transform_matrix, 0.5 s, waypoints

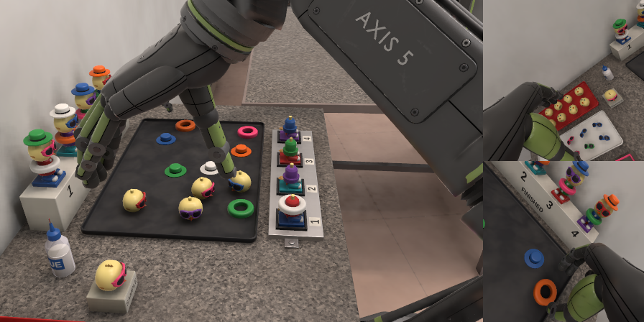R 613 -314 69, 0 0 -100, 96 27 0, 52, tips 15 13 124, 24 80 125, 6 80 126, -10 40 66, -21 39 59. L 498 308 302, 0 0 -100, -100 0 0, 96, tips 15 12 123, 21 -106 124, 4 -106 125, -13 -107 122, -28 -104 102. Base. Camera 398 653 530, 7 -84 -54, -100 -8 0
right matrix: -0.268 0.964 0.000 0.613 0.964 0.268 0.000 -0.314 0.000 0.000 -1.000 0.069; gripper: 0.052; thumb: 0.015 0.013 0.124; index: 0.024 0.080 0.125; middle: 0.006 0.080 0.126; ring: -0.010 0.040 0.066; little: -0.021 0.039 0.059
left matrix: 0.001 -1.000 -0.002 0.498 -1.000 -0.001 0.001 0.308 -0.001 0.002 -1.000 0.302; gripper: 0.096; thumb: 0.015 0.012 0.123; index: 0.021 -0.106 0.124; middle: 0.004 -0.106 0.125; ring: -0.013 -0.107 0.122; little: -0.028 -0.104 0.102
base: 0.000 0.000 0.000

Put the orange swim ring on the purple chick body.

right matrix: -0.268 0.964 -0.001 0.614 0.964 0.268 0.000 -0.315 0.001 -0.001 -1.000 0.025; middle: 0.006 0.080 0.125; ring: -0.010 0.041 0.066
left matrix: 0.001 -1.000 -0.003 0.498 -1.000 -0.001 0.000 0.308 0.000 0.003 -1.000 0.302
